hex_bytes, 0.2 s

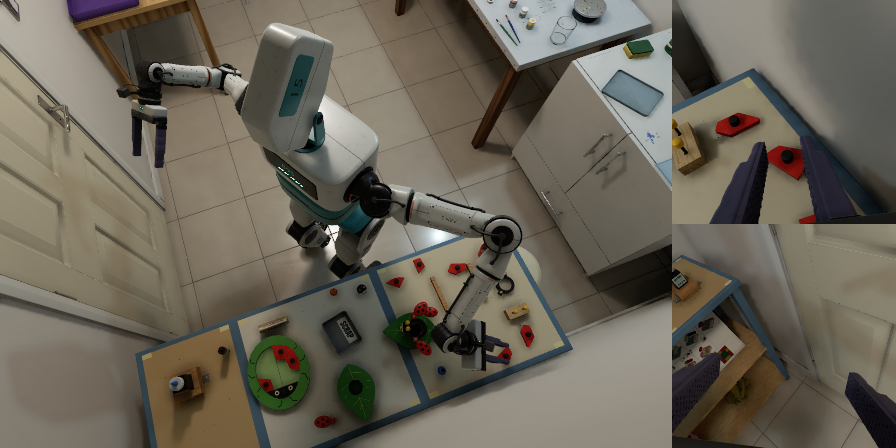R -623 1105 688, -20 65 -73, -76 36 54, 128. L 448 1270 113, 77 63 -9, -12 0 -99, 34. Base. Camera 1339, -3 92 38, 100 3 0

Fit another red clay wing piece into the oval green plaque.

8008008008008008000007C57F3962800800800BBD800800800
